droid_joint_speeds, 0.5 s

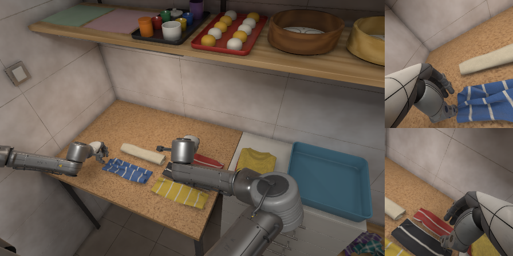R joints 85 44 -97 108 37 -56 102, 699 -17 1032, 8 16 -98, 99 10 10, 32, tips 15 26 134, 25 75 135, 6 74 135, -11 43 71. L joints 52 74 -91 105 20 -52 108, 634 441 870, 5 2 -100, -90 -42 -6, 24, tips 15 -32 134, 25 -71 135, 6 -72 135, -11 -44 71. Torso joints 793. Base. Camera 142 -341 1806, 64 33 -69, 41 -91 -5

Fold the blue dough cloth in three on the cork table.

[-0.01, 0.00, 0.00, 0.00, -0.01, 0.00, 0.00, 0.69, 0.000, 0.000, 0.000, 0.000, 0.000, 0.000, 0.000, 0.000, 0.000, 0.000, 0.000, 0.000, -0.09, -0.13, -0.02, -0.16, -0.08, 0.04, 0.07, 0.75, 0.000, 0.006, 0.001, 0.000, 0.000, 0.000, 0.000, 0.000, 0.000, 0.000, 0.000, 0.000, 0.004, 0.000, 0.000, 0.000]
